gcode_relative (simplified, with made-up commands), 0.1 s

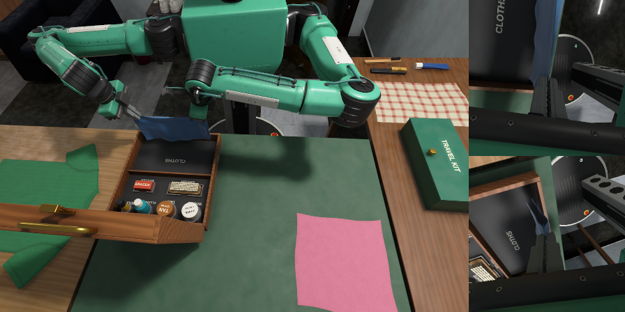R 314 -354 166, -19 30 -93, -96 14 24, 2. L 342 -137 168, -27 -21 -94, -96 13 25, 2. Base. Camera 908 -3 767, -56 -3 -83, 3 100 -6

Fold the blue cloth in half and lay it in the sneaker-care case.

T1 G91 G1 X-1.4 Y-0.1 Z-10.4 A0.0 B0.0 C0.0 S0.0
T2 G91 G1 X-1.9 Y-0.2 Z-9.2 A0.0 B0.0 C0.0 S0.0
